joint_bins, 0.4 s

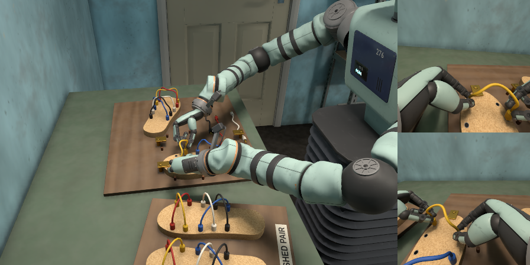R joints 53 37 -49 91 51 -45 97, 599 -21 63, 6 75 -66, 99 -11 -4, 0, tips 12 29 104, 13 47 106, 5 37 62. L joints 69 48 -75 88 37 -27 126, 624 58 62, 13 -77 -62, -98 -20 5, 0, tips 13 -30 105, 14 -45 106, 6 -37 63. Torso joints 221. Base. Camera 650 759 632, -10 -82 -56, -99 12 0

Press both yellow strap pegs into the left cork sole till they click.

127 128 128 126 128 131 126 0 128 128 129 129 124 127 128 128 128 127 126 128 124 127 131 126 0 130 114 122 131 141 121 128 128 124 128 128 128 128
